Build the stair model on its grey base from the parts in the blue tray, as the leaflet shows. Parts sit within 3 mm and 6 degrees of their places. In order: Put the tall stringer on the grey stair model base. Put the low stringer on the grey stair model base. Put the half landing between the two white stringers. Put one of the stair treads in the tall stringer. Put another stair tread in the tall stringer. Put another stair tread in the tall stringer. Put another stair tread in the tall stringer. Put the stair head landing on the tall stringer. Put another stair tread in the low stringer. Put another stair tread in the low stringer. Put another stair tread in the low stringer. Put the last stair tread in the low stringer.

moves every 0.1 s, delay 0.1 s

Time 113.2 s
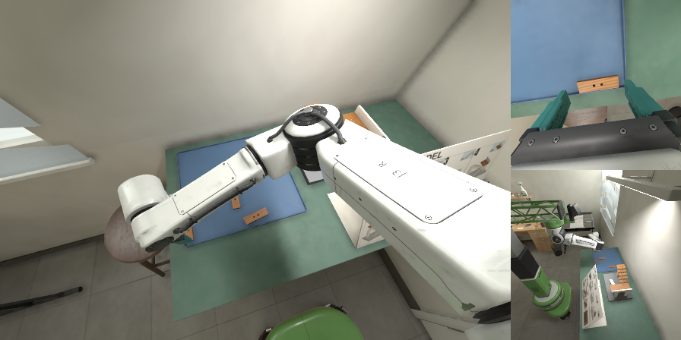C560 R446640282499600502529502404094e526558304 E483560

R500499500e492478505
Re496490502
hold
hold
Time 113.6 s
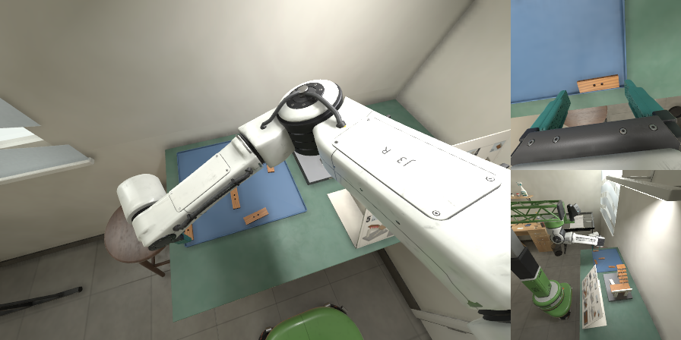C560 R446640282499600502529502404094e524552305 E483560

R501512500
R501524500
R501527500
R500520500
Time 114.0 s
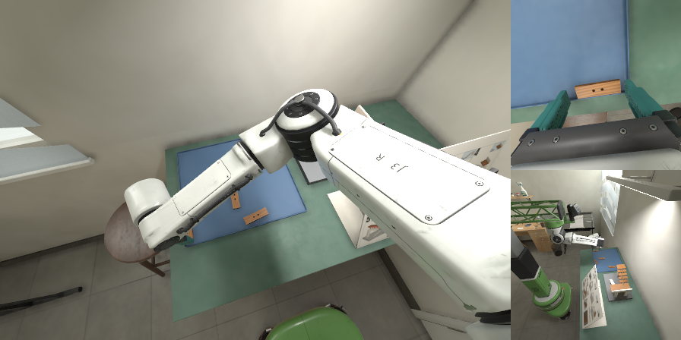C560 R446646282500600501529501404094e524555304 E483560

R501511500
hold
R500500501
R500500500500501500480
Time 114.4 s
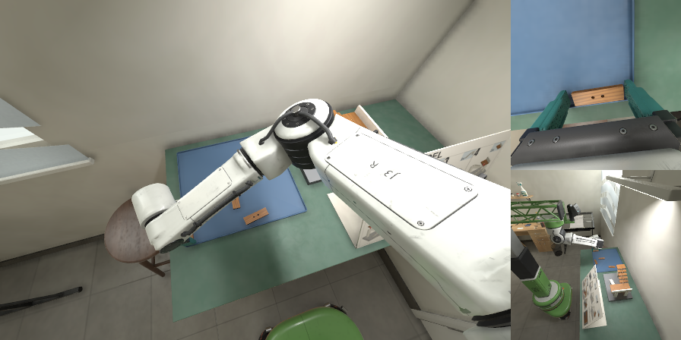C560 R446650282499600501529502404094e523559302 E483560

hold
hold
hold
hold
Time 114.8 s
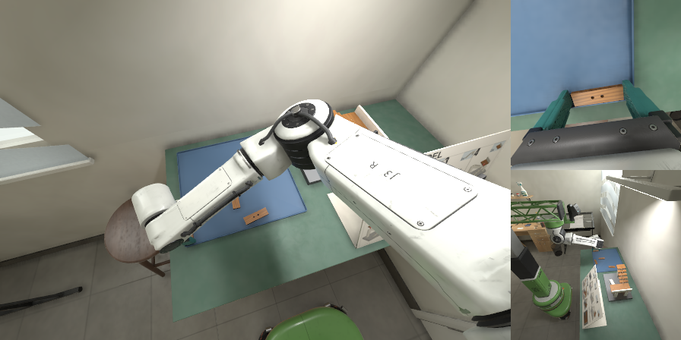C560 R446651282500600501528501404084e523559302 E483560

hold
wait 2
R506491503e505491505
R514484507
R529482515
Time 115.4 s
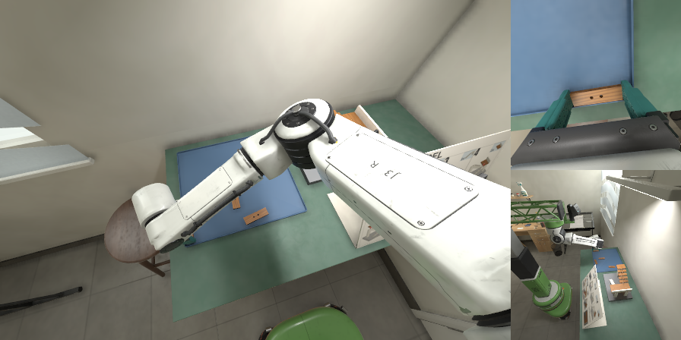C560 R448649283499600502528502404083e526556304 E483560

R542487520501500500500e542487517
R549490524e549486516
R551493525e550488512
R552495525501499500500e553487509
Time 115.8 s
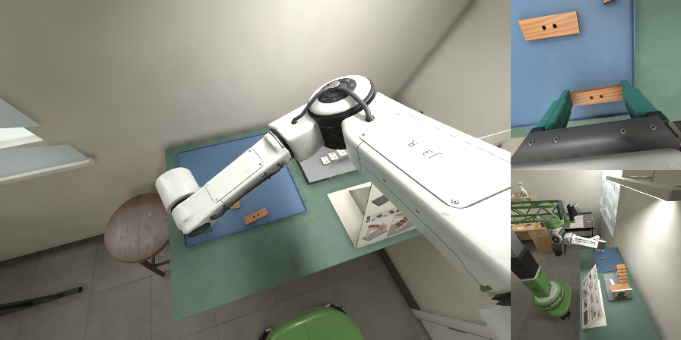C560 R463644290499600503528503404083e540552309 E483560

R552496525e551486506
R552496525501500500500e550487502
R552496525e550486499
R552496525501500500500e550486496
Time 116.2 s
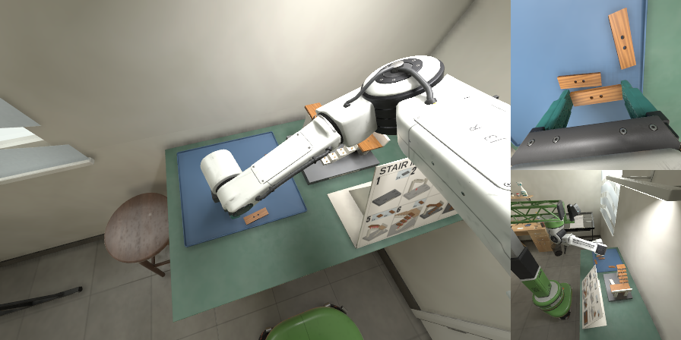C560 R487642302498600504529504404083e567545312 E483560

R552496525e547484494
R551496525501500500500e545482492
R551496525e544483489
R552496526501500500500e542483487
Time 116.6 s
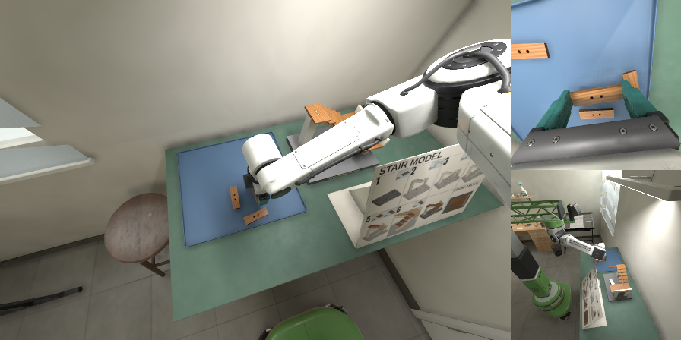C560 R506640312498600505529505404083e582540310 E483560

R552496526e539480486
R552496525501500500500e535482485
R552496525e534485483
R551496525502500500500e537496478
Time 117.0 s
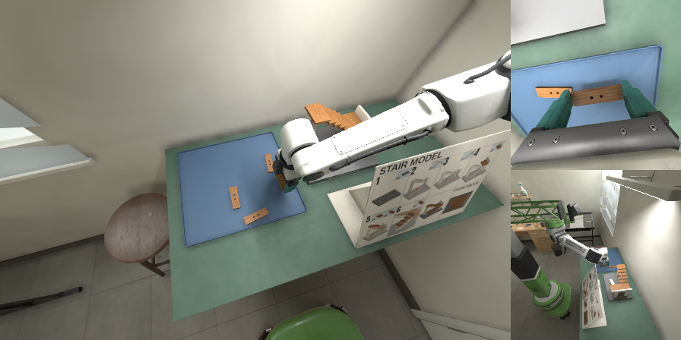C560 R530639324498600506529507404083e603531302 E483560

R551497525e535498477
R550497524e527492481
R548497524501500500500e523495482
R542498521e522505481
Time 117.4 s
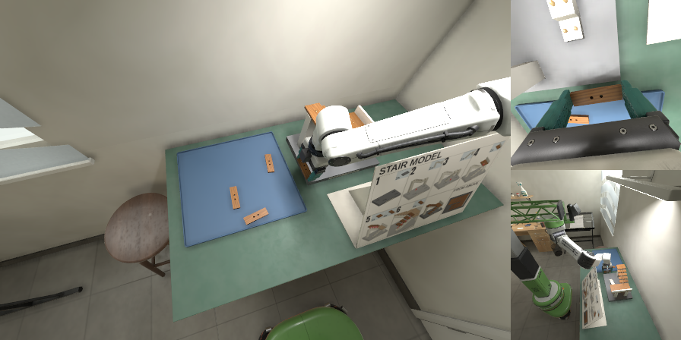C560 R552638334498600508529508405083e615529293 E483560

R535500517501501500500e517505485
R527501514
R522502512
R517504509
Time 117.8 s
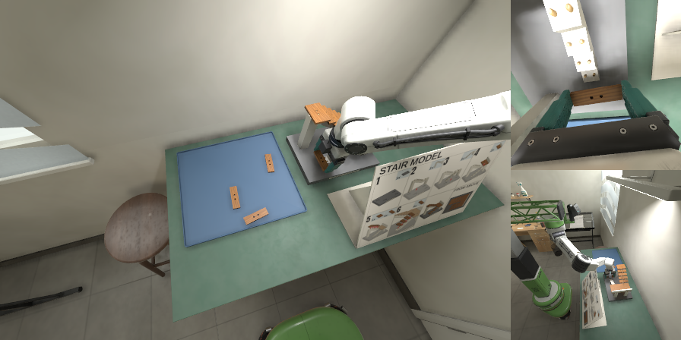C560 R564637341497600509528509404083e620530289 E483560

R511507506
R506505504
hold
hold
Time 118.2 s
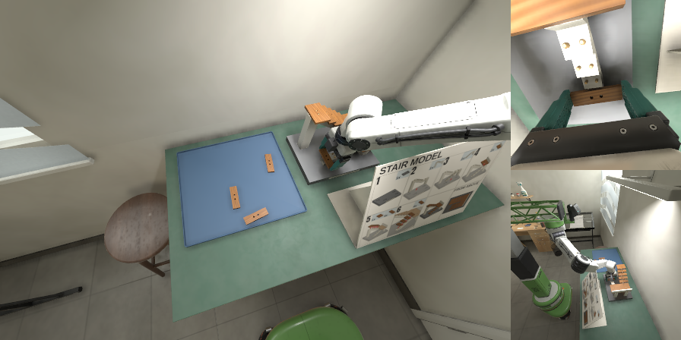C560 R569639344498600509528509404083e620531288 E483560

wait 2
R500501500
R500502501
hold
R500501500
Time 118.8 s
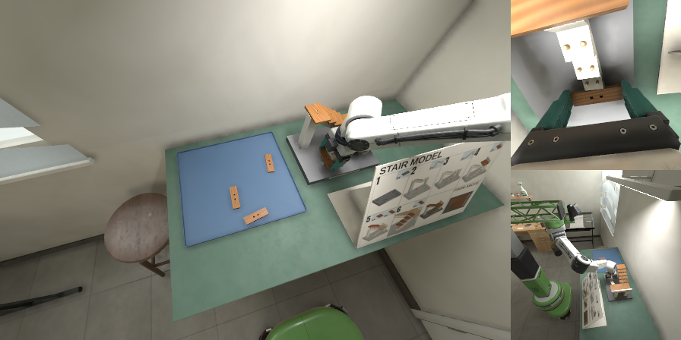C560 R570640344498600509528509404083e620532289 E483560

R500502499
R500503500
R500503500
R500504500
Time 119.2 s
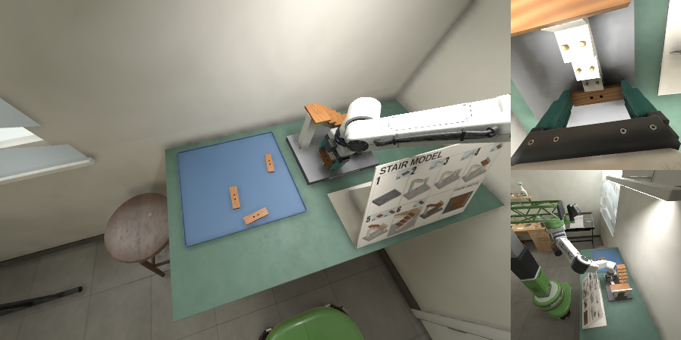C560 R570641344498600509528509404083e620532289 E483560

R500504500
R500503500
R500500500
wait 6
R500500499
R500500499500500500510
R500500499500500500506
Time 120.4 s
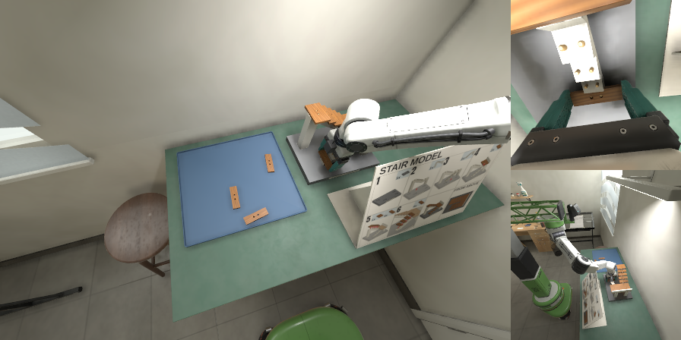C560 R569642344498600509528509405083e620533289 E483560

hold
hold
hold
R500499500
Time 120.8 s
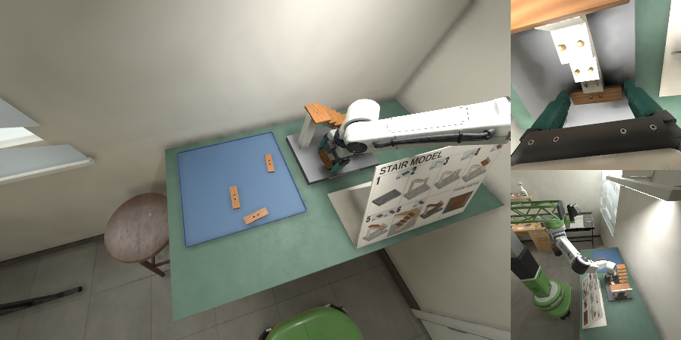C560 R569642344498600509528509404089e620533289 E483560

hold
hold
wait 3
R500488499
R500476497500500500496
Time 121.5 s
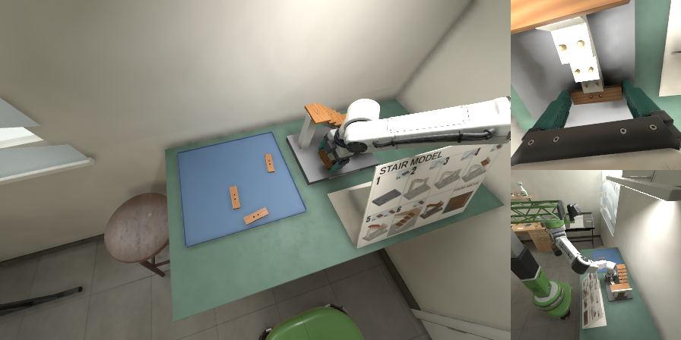C560 R569642344498600509528509404089e620533289 E483560

R496467491
R488467485499499500475
R473480476499498500500e498485502
R461497469498497500460
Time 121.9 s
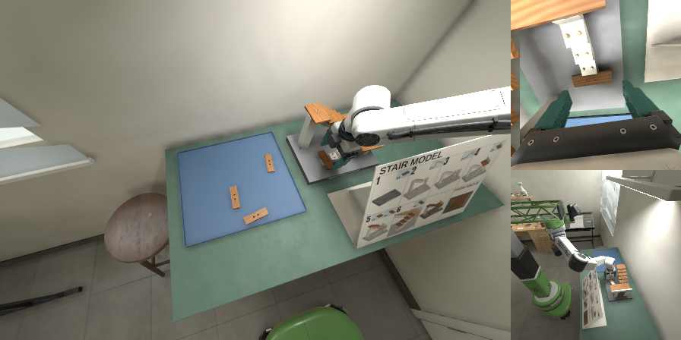C560 R564628338498600509529509405078e622524287 E483560

R455507464498496499463
R454509464498496499466
R454510465498496500500
R454510466497496500500e477517518
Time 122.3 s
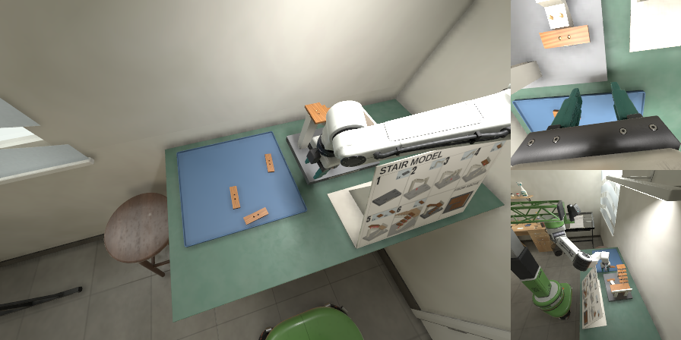C560 R548631325498600506534506406047e618528291 E483560

R455510465498496499500
R455510465498496499500
R454510465498496500500
R455509466498496500500
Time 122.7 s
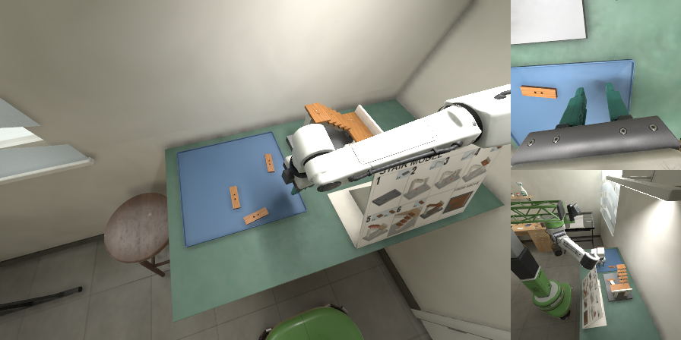C560 R529636310499600503540503408035e607536298 E483560

R458508467498497499500
R462508471498497499500e463517514
R471506478
R481504485
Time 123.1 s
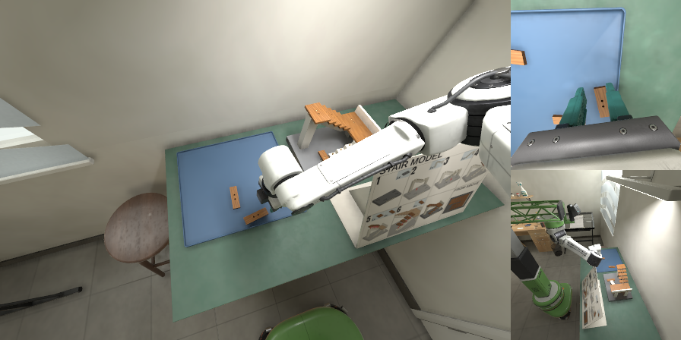C560 R511639296500600500544500410035e589547306 E483560

R490502493
hold
hold
hold
Re497493503
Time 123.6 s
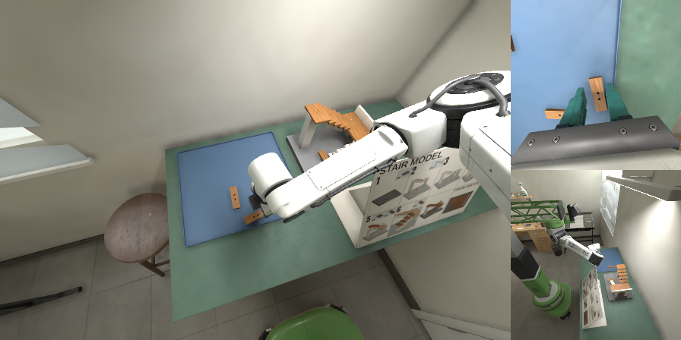C560 R508640295500600500544500410035e587549306 E483560

Re491481508
Re484470512
R500499500e481467512
Re481470510
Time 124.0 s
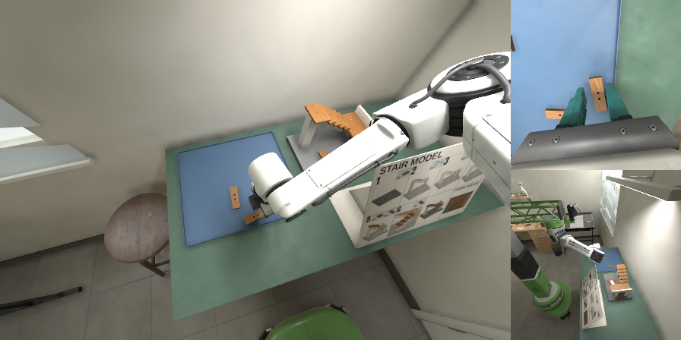C560 R508640295500600500544500410035e581538310 E483560

Re485481506
hold
hold
hold
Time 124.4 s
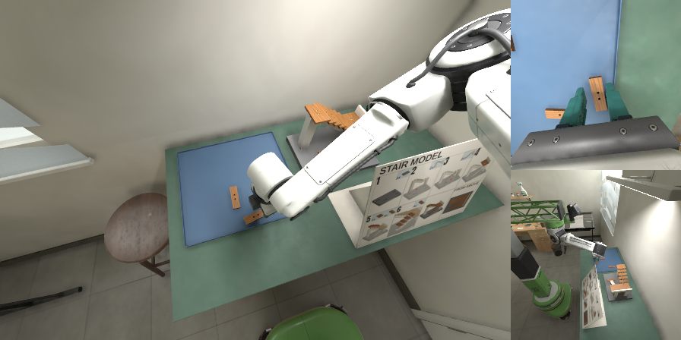C560 R508640295500600500544500410035e577533312 E483560

R500512500e507520496
R501523500e508533493
R501526499e505529494
R500520500e503524494
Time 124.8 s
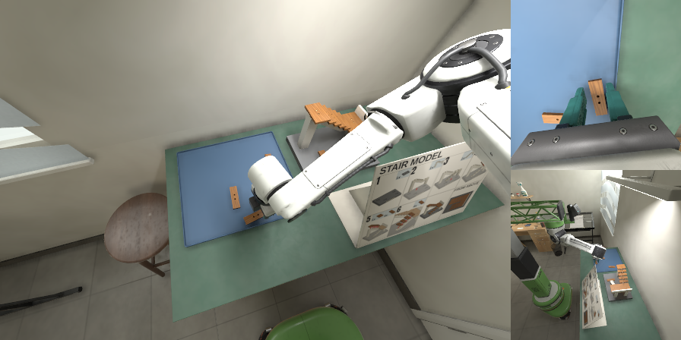C560 R508646295500600500544500410035e579543310 E483560

R500512500e503518495
hold
hold
R500499500500500500480
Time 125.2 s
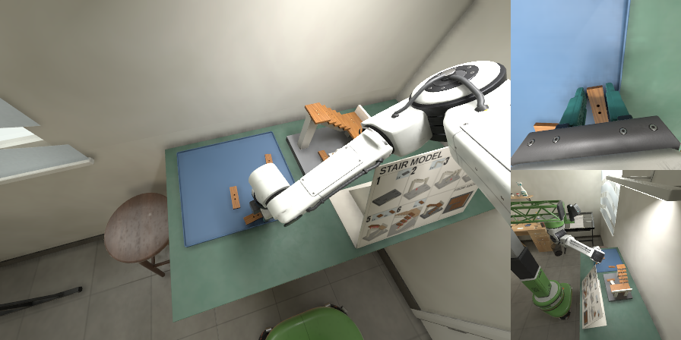C560 R508651294500600500544500410035e580547309 E483560

hold
hold
hold
hold
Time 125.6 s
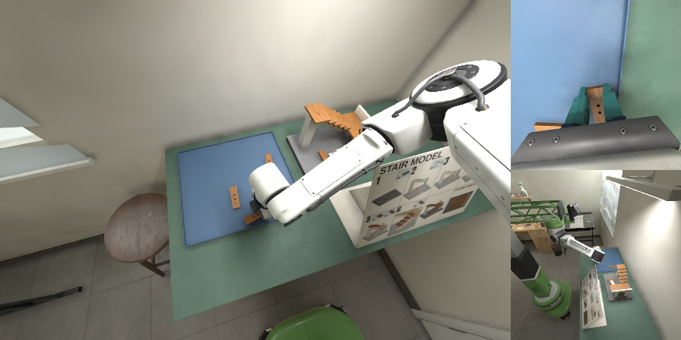C560 R508650295500600500544500410025e580547309 E483560

hold
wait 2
R503491504
R507482511500502500500
R515480522500510500500
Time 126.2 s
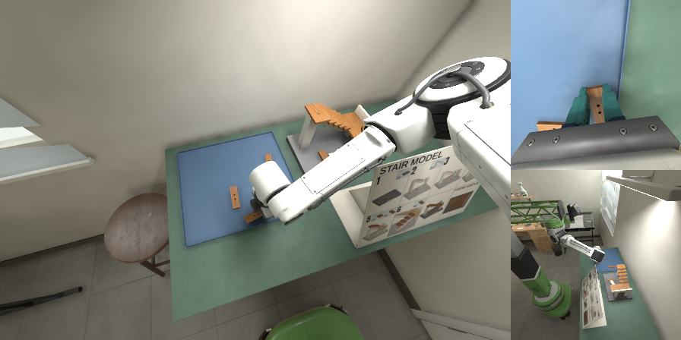C560 R510647297500600500543500410024e582544309 E483560

R522483532500520500500
R526487538500527500500
R527490538500529500500
R528492537500530500500e524493490
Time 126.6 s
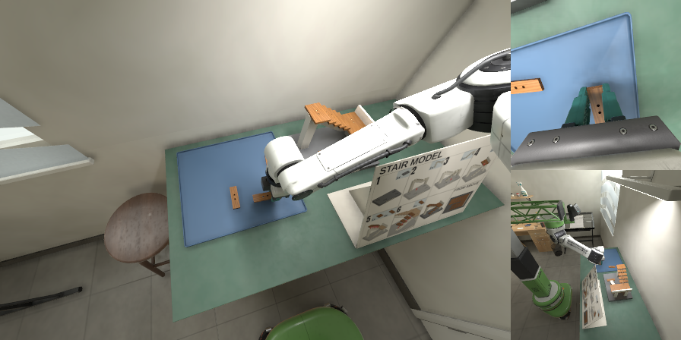C560 R520641311500600500510500400024e594539305 E483560

R530492536500530500500e522493490
R533492533500530500500e524494488
R536492530500531500500e526495486
R539492526501531500500e525497485
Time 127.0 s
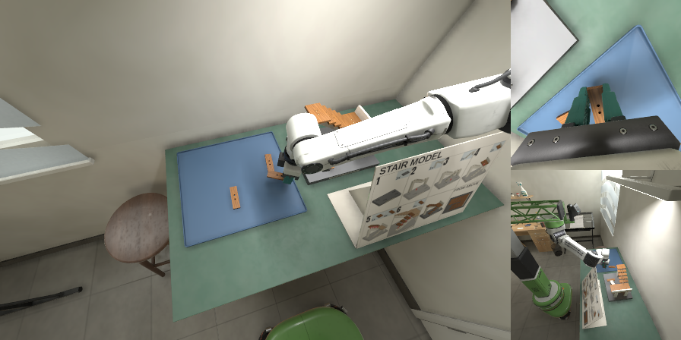C560 R533638325500600500466500406024e604537300 E483560

R541492521500530500500e526496483
R543492517500530500500e527496481
R544492513500530500500e526497480
R545493510500531500500e526498478
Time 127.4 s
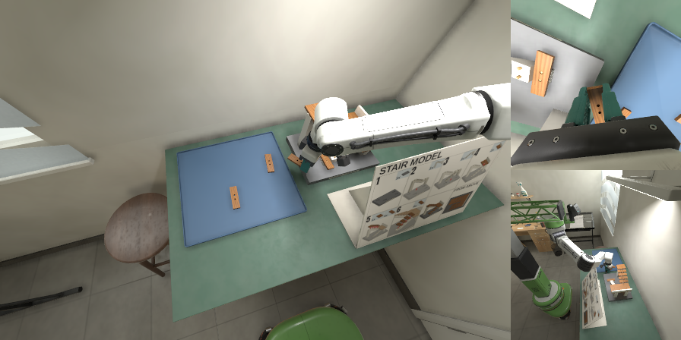C560 R551635333500600500429500430024e615535292 E483560

R546493508500530499500e525495478
R542495506500527499500e521497480
R536496505500523500500e517499482
R529498505500516500500e512498487
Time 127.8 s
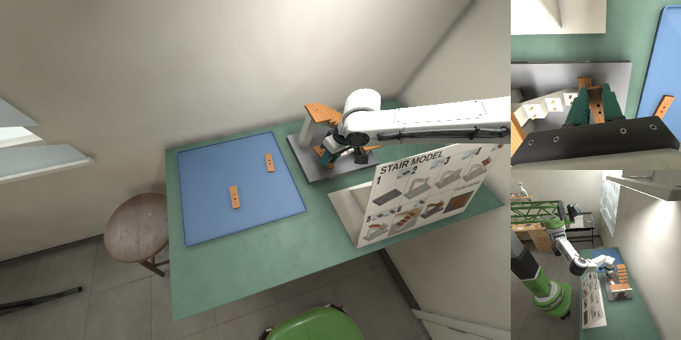C560 R568633336500600500407500463024e624534284 E483560

R524501505500509500500
R518505504500504500500
R513506504
R506505502
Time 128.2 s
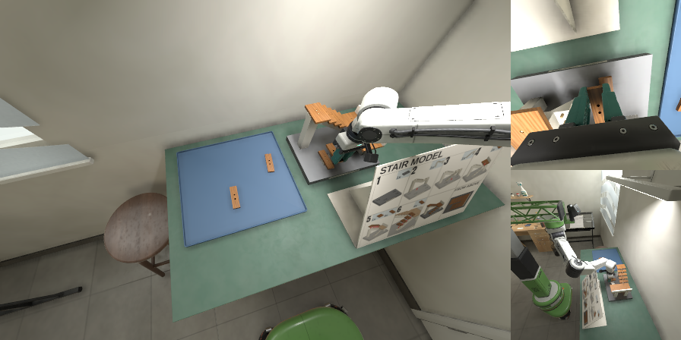C560 R576634338500600500404500471024e627534281 E483560

hold
R500500500
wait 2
R500500500
R500501500
R500503500
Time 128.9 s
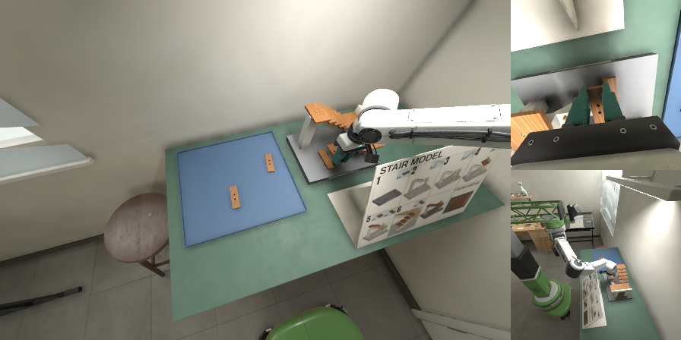C560 R577635338500600500404500471024e627535281 E483560

R500504500
R500504500
R500504500
R499505500
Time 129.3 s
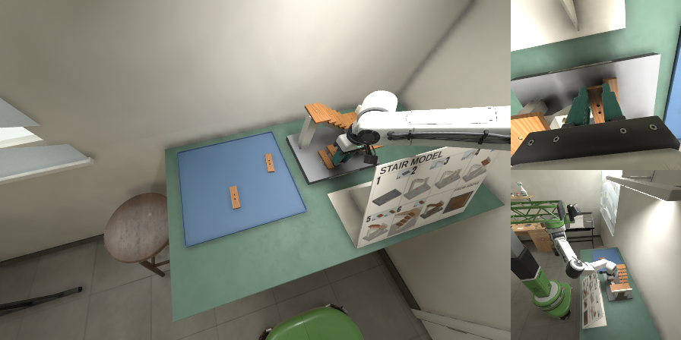C560 R577636338500600500404500471024e626536281 E483560

R499505500
R500503500
hold
hold
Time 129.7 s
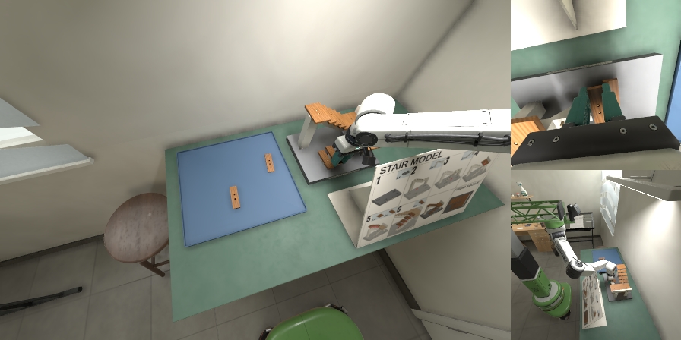C560 R577638338500600500404500471024e626537281 E483560

hold
R500500500500501500510
hold
R500499500500500500500
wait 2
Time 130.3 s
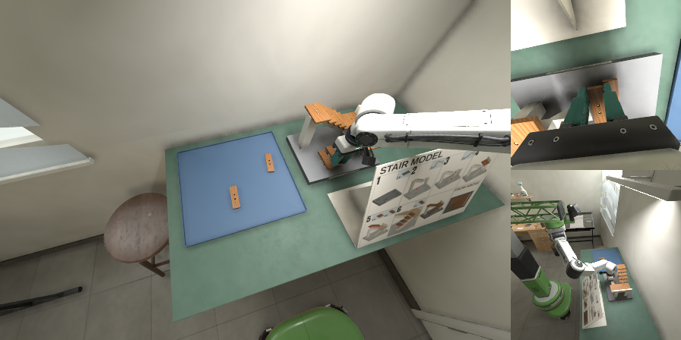C560 R577638338500600500404500472034e626537281 E483560

hold
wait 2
R499490498
R495482496500497500503
R482485490500485500500e496485507
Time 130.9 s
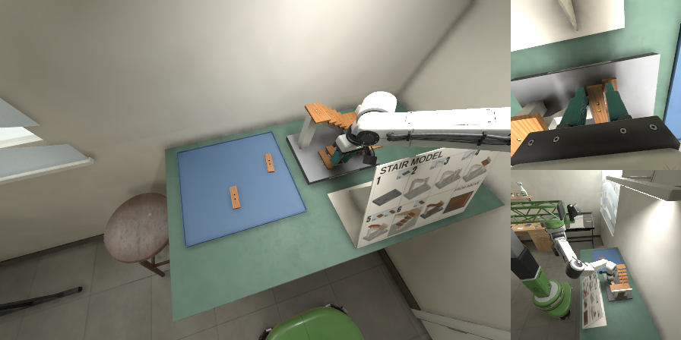C560 R576635338500600500404500471034e627536281 E483560

R468494485499473500504
R461500483499465499500
R461502483499462499500
R462502483499461499500
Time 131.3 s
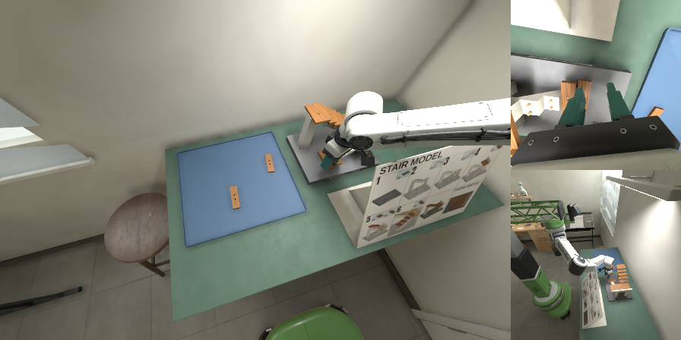C560 R561633331501600499428500431038e622532287 E483560

R462502484499461500505e478494521
R462503484500461499500
R462503484500461499500
R461503484499461499500
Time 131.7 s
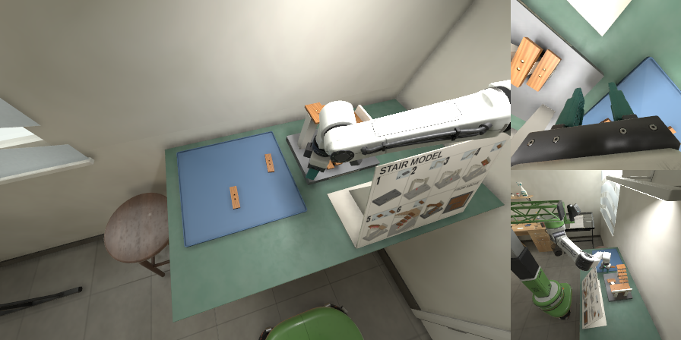C560 R545634324503600500477500403043e612531296 E483560

R461503485499461499500e470496521
R461503485500461500500e466497521
R462503484500462500500e466497519
R462503485501462499500e464498518
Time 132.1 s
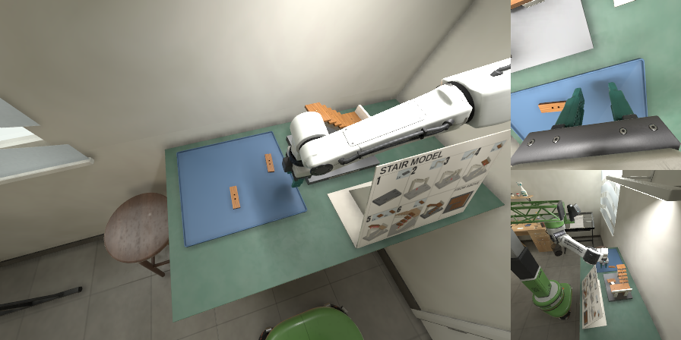C560 R531636319503600500527500404043e602530302 E483560

R461503485501461499500e462498517
R461503484500461499500e462498515
R461503484500461500500e461499513
R461503485501461500500e464504510
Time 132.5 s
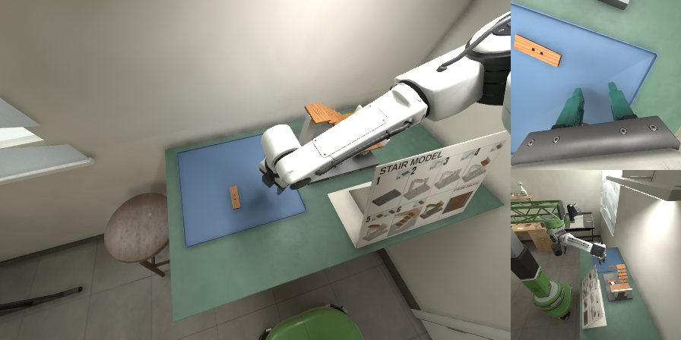C560 R513637311503600503579500439043e581529311 E483560

R461503485501461500500e468511507
R461503485501461500500
R462503484501462500500
R463502486501465500500
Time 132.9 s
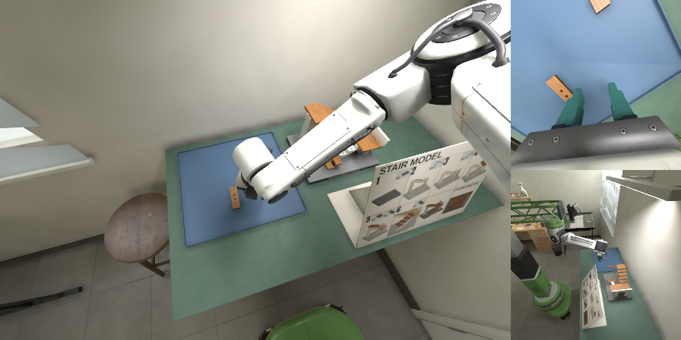C560 R497639305501600506600500491043e566532314 E483560

R466502487501469500500
R473502489500479500500
R480501492500490500500
R489501495500497501500
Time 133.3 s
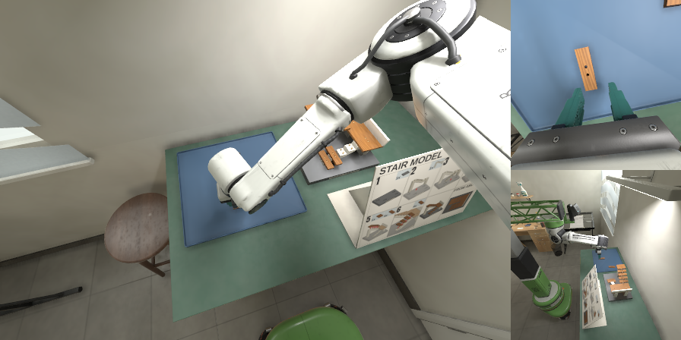C560 R486640301499600507598499522043e555531314 E483560

hold
hold
hold
R500511501
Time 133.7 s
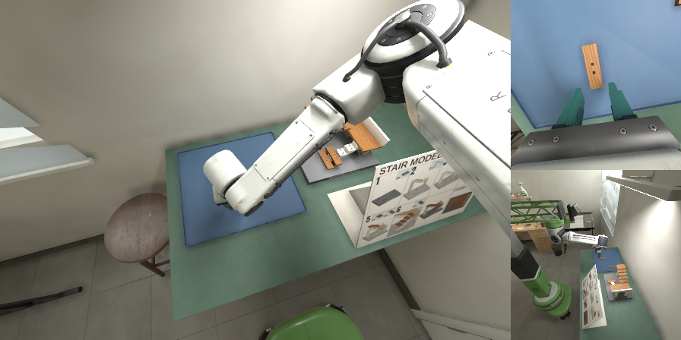C560 R484640300498600507597500523043e553532314 E483560

R500523502500501500500e505528497
R500526502e506532496
R500520501e502524496
R500511501
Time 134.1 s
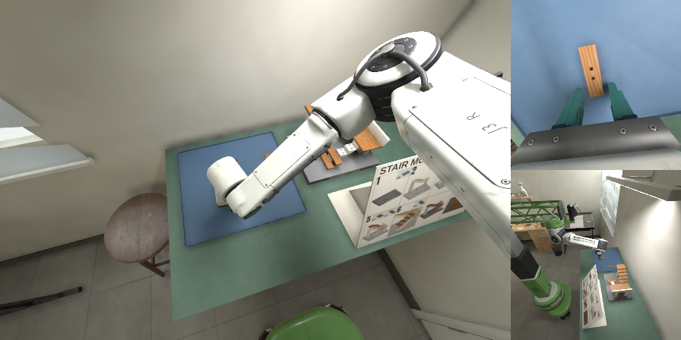C560 R484648301498600506597500522043e554540313 E483560

R500504500
hold
R500499500500500500473
hold
hold
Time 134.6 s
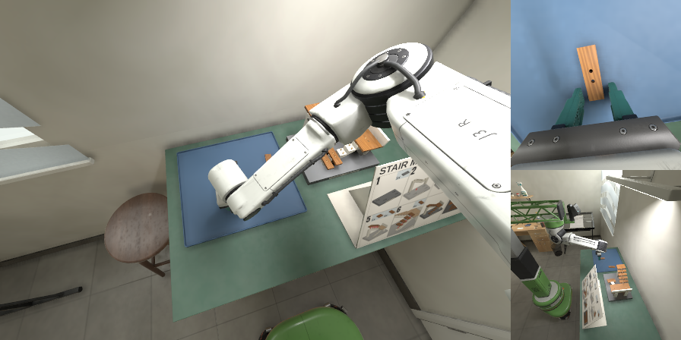C560 R484650301498600507597500522043e554543313 E483560

hold
hold
hold
hold
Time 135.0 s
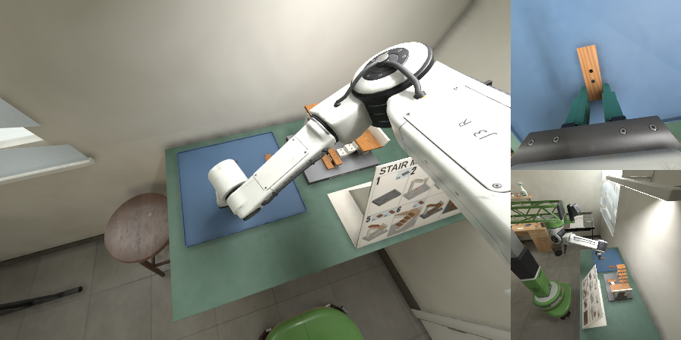C560 R484650301498600507597500522024e554543313 E483560

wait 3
R506491501
R514481504
R528476510
R541477515
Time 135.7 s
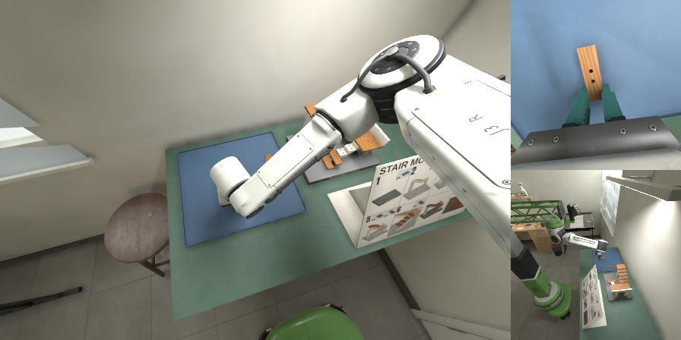C560 R488645302498600507597500522024e561538314 E483560

R549479518500499500500e554482495
R551481518e555484491
R552483519500499499500e552481488
R553484519500499499500
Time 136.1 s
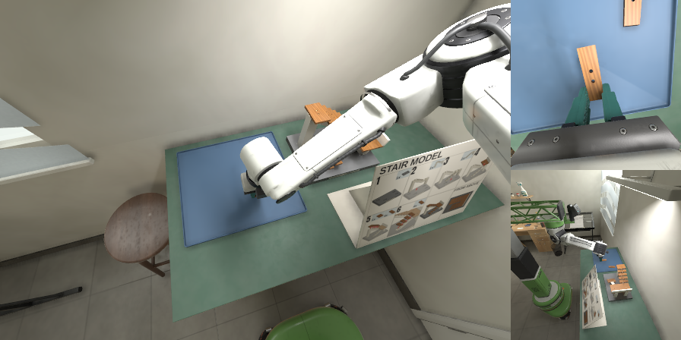C560 R508636310498600507597500523024e583529310 E483560

R553484519e551484481
R553484519500499500500e550484477
R552484519
R552484519500499500500
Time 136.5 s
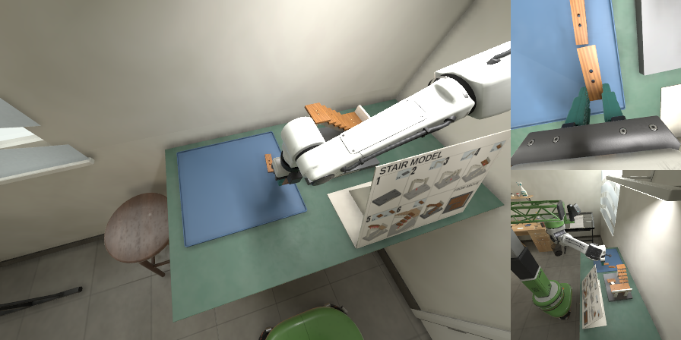C560 R530630318498600507597500525024e603521302 E483560

R552484519e537484473
R553484519500499499500e537486471
R553486520e527482475
R553487520500498500500e521480477
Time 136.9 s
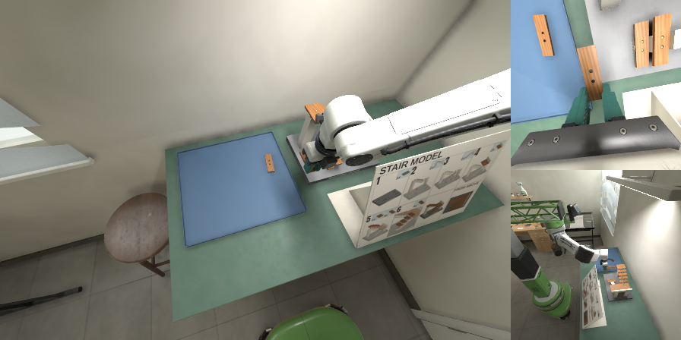C560 R552623326498600507597500526024e617513291 E483560

R552491520e524493475
R550496520500499500500e523502477
R542504518
R534509516
